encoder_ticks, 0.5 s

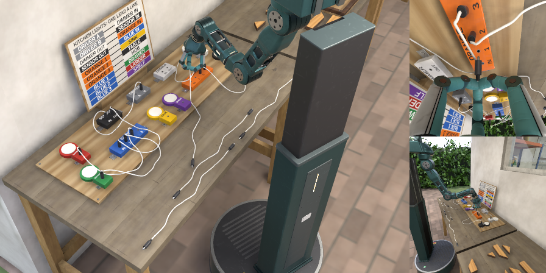R joints -3 21 88 -4 -75 -146, 555 65 96, -1 30 -95, -90 41 14, 0, tips 0 -5 137, 7 4 137, -6 4 137. Torso joints 793. Base. Camera -834 931 1346, 58 -40 -71, -56 -83 1
2009,2290,3051,2004,1197,388,0,0,-5,137,7,4,137,-6,4,137,793,0,0,2048

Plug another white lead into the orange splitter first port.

2021,2288,3027,2040,1219,388,4,0,7,126,-11,-6,121,11,-6,122,793,0,0,2048
